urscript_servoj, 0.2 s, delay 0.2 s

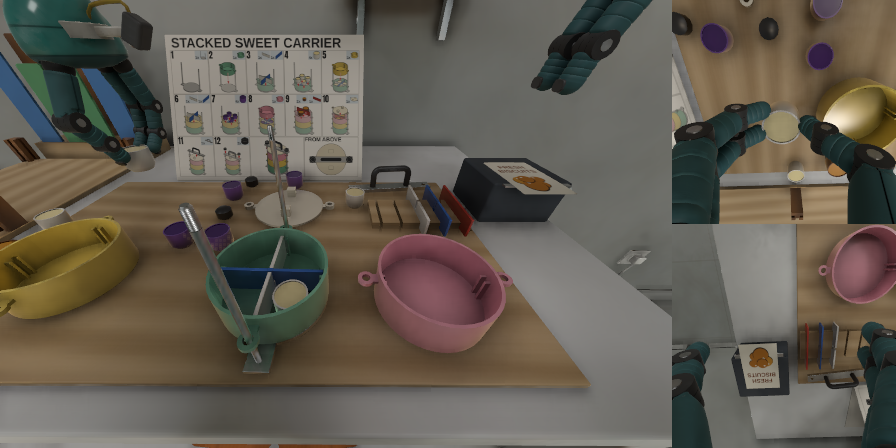R joints 100 79 -80 115 106 -87 -33, 404 -249 224, 0 0 -100, 0 100 0, 126, tips 0 -75 146, 12 74 147, -12 74 147. L joints 83 66 -71 94 -88 86 -141, 494 270 135, 1 1 -100, -99 11 -1, 25, tips 0 21 145, 12 -19 146, -12 -23 147. Torso joints 484. Base. Head 0 37. Camera 195 0 233, 80 0 -60, 0 -100 0
servoj([1.7453, 1.3738, -1.3909, 2.0061, 1.8439, -1.5101, -0.5755]) # right
rq_move(0) # right
set_thumb([0.000, -0.075, 0.146]) # right
set_index([0.012, 0.074, 0.147]) # right
set_middle([-0.012, 0.074, 0.147]) # right
servoj([1.4479, 1.1568, -1.2449, 1.6407, -1.5319, 1.5034, -2.4523]) # left
rq_move(205) # left
set_thumb([0.000, 0.021, 0.145]) # left
set_index([0.012, -0.019, 0.146]) # left
set_middle([-0.012, -0.023, 0.147]) # left
set_torso([0.484])
set_base([0.000, 0.000, 0.0000])
set_head([-0.0009, 0.6492])

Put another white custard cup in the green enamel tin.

servoj([1.7463, 1.3747, -1.3901, 2.0071, 1.8437, -1.5105, -0.5749]) # right
servoj([1.5615, 1.0802, -1.2263, 1.8939, -1.4676, 1.5675, -2.6127]) # left
rq_move(235) # left
set_thumb([0.000, 0.005, 0.139]) # left
set_index([0.012, -0.008, 0.142]) # left
set_middle([-0.012, -0.008, 0.142]) # left
set_base([0.000, 0.000, 0.0001])
